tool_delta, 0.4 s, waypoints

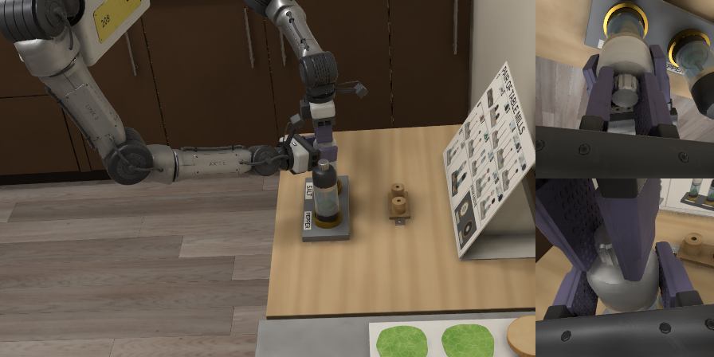R 12 1145 1753, 88 18 44, 45 0 -89, 55. L 11 1105 1753, 0 100 0, 9 0 -100, 24. Base. Camera 2127, -6 57 82, 99 11 0

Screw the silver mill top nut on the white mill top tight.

R500501499500500500490 L500499500500500596476 B500500500
